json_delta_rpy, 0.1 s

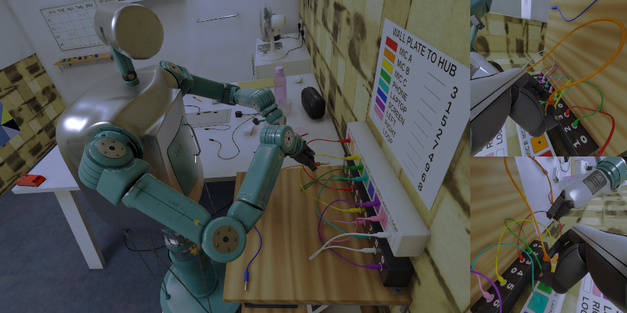R 539 -13 214, 64 -10 -76, 0 99 -12, 2, tips 17 34 106, 18 58 108, 6 45 64. L 498 112 178, 64 8 -77, 2 99 12, 2, tips 18 -34 106, 18 -58 108, 6 -45 63. Base. Camera 423 -671 778, -15 78 -60, 99 7 -15

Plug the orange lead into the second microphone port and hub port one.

{"right": {"grip": 0.00}, "left": {"grip": 0.00}, "base": {"forward": 6.5, "left": 5.0, "turn_left": -0.1}}
